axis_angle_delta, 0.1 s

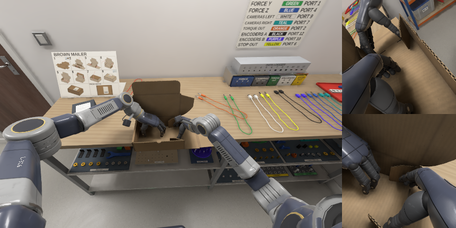R 546 -76 914, 1 42 -91, 100 -3 0, 95, tips 14 -7 125, 21 103 125, 3 102 126, -12 105 121, -28 102 104. L 555 45 897, -9 -1 -100, 3 100 -1, 73, tips 14 -2 124, 21 -89 125, 4 -90 124, -13 -90 122, -28 -92 108. Base. Head -5 44. Camera 113 -8 1470, 72 -6 -70, -9 -100 0

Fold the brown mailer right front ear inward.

right position: 0.0 0.1 -0.1; rotation: -0.35 0.34 0.87 0.1; gripper: 9.6; thumb: 0.1 -0.7 -0.2; index: 0.0 0.2 0.0; middle: 0.1 0.6 -0.1; ring: 0.0 0.0 0.0; little: 0.0 0.2 -0.1
left position: -0.2 0.3 -1.1; rotation: 0.58 0.79 -0.20 0.9; gripper: 7.0; thumb: 0.1 -0.3 0.1; index: 0.0 0.0 0.0; middle: 0.0 0.0 0.1; ring: 0.0 0.0 0.0; little: 0.0 0.0 0.0
base: 0.0 0.0 0.0
